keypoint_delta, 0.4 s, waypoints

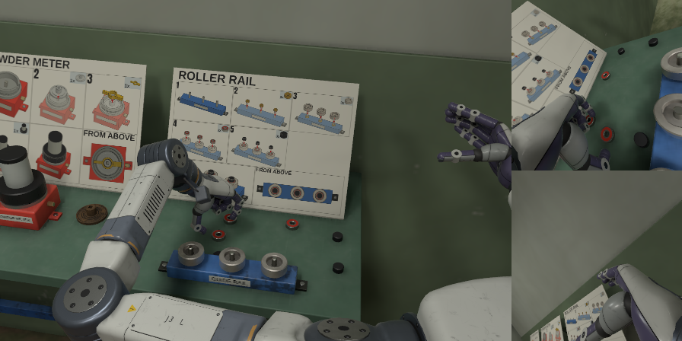R 347 461 793, -94 -4 35, 34 -31 89, 96, tips 15 -12 123, 21 106 124, 4 106 125, -13 107 122, -28 104 102. L -65 725 849, 0 100 0, -79 1 -61, 40, tips 15 -9 116, 15 -84 117, 6 -43 74, -10 -40 66, -21 -39 59. Base. Camera 1640, 1 57 82, 100 -2 0

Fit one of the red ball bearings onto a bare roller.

R500500500 L500502499507500506493501496t501492492i501510491m500500499r500500500l500500499 B500500500
